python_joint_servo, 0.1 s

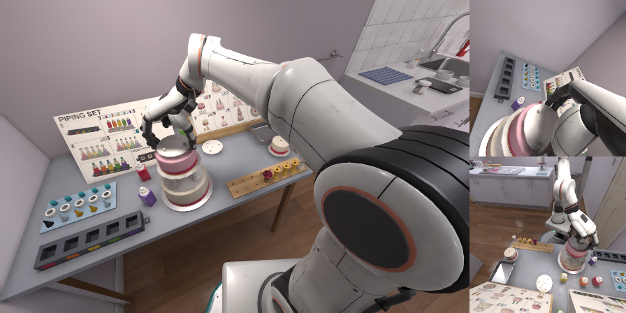R joints -26 -1 97 12 75 -87, 470 334 1070, 4 0 -100, 14 99 1, 106, tips 21 3 177, 34 130 178, 9 130 178, -14 61 79, -31 60 72. Torso joints 392. Base. Camera 22 154 1459, 70 -3 -72, -5 -100 0
arm.servo_j([-0.456, -0.010, 1.688, 0.209, 1.303, -1.517])
arm.gripper.move(0.106)
arm.move_thumb(0.021, 0.003, 0.177)
arm.move_index(0.034, 0.130, 0.178)
arm.move_middle(0.009, 0.130, 0.178)
arm.move_ring(-0.014, 0.061, 0.079)
arm.move_little(-0.031, 0.060, 0.072)
torso.move(0.392)
base.move(0.000, 0.000, 0.000)

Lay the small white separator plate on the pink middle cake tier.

arm.servo_j([-0.456, -0.009, 1.699, 0.218, 1.290, -1.519])
arm.gripper.move(0.091)
arm.move_thumb(0.022, 0.016, 0.178)
arm.move_index(0.033, 0.125, 0.179)
arm.move_middle(0.009, 0.123, 0.178)
arm.move_ring(-0.015, 0.061, 0.079)
